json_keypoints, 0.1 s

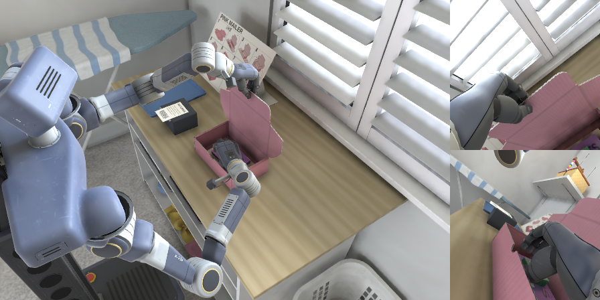R 519 55 825, 12 63 -76, 14 75 64, 26, tips 15 26 124, 21 67 125, 4 67 125, -12 68 122, -27 69 109. L 647 59 1044, 22 1 -97, -97 6 -22, 0, tips 15 -41 124, 21 -54 125, 3 -52 125, -13 -50 122, -27 -50 109. Base. Camera 86 -719 1773, 35 60 -72, 86 -52 -1
{"right": {"points": [504.5, -20.7, 917.1, 515.4, 38.0, 810.5, 522.0, 72.7, 840.3], "thumb": [15.2, 26.0, 124.4], "index": [21.0, 66.8, 125.2], "middle": [3.9, 67.5, 125.1], "ring": [-12.1, 67.8, 121.7], "little": [-27.0, 69.5, 109.4]}, "left": {"points": [620.2, 58.1, 1160.8, 637.4, 59.3, 1041.6, 656.8, 58.1, 1046.0], "thumb": [15.4, -41.4, 124.2], "index": [21.1, -53.6, 125.1], "middle": [3.2, -51.8, 125.1], "ring": [-12.8, -50.2, 122.1], "little": [-27.5, -50.4, 109.4]}, "base": [0.0, 0.0, 0.000]}

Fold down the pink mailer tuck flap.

{"right": {"points": [504.5, -20.3, 917.1, 515.5, 38.2, 810.4, 522.1, 73.1, 840.3], "thumb": [15.0, 26.7, 124.2], "index": [21.0, 66.9, 125.3], "middle": [3.9, 67.6, 125.1], "little": [-27.1, 69.3, 109.4]}, "left": {"points": [587.2, 58.7, 1152.2, 623.0, 59.6, 1037.3, 641.5, 58.6, 1044.7], "thumb": [21.8, -84.6, 96.7], "index": [19.1, -31.4, 113.0], "middle": [4.8, -40.5, 119.1], "ring": [-11.3, -42.5, 118.3], "little": [-26.4, -48.5, 108.4]}, "base": [0.0, -0.1, 0.000]}
